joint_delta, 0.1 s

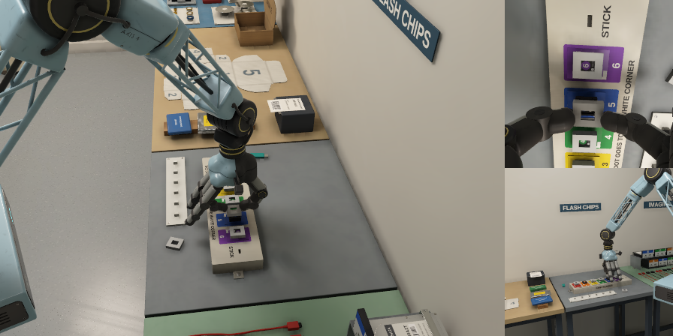R joints 19 34 26 114 -24 38 -136, 653 13 72, -1 -1 -100, -93 37 1, 28, tips 0 -28 158, 30 108 170, 0 23 160, -30 103 173. Torso joints 512. Camera 258 -768 899, 39 68 -62, 87 -49 1

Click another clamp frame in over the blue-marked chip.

R501502501498498494499485t500512494i500500500m500483491r500499500
